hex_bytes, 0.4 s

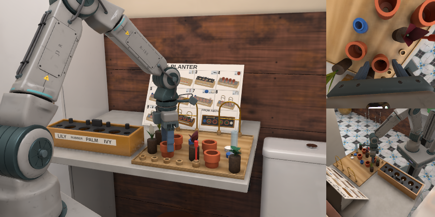R 7 376 965, 0 100 0, 23 0 -97, 66. Camera 427, -1 25 97, 100 2 0

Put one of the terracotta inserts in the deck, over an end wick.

8027FC7FC800800800A81
